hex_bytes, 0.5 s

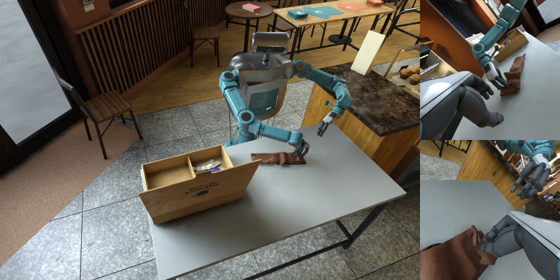R 520 1124 999, 0 100 0, 88 0 47, 0, tips 15 38 125, 22 50 126, 4 43 124. L 650 1030 1090, -21 95 -22, 66 31 69, 45, tips 15 -17 124, 21 -77 125, 4 -77 125. Base. Camera 1162, -1 70 71, 100 2 0

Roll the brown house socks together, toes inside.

7FF7A97E35DE8097FEFFF800800800800800800800800800800800800800800800875800800800800800800800800800800800800
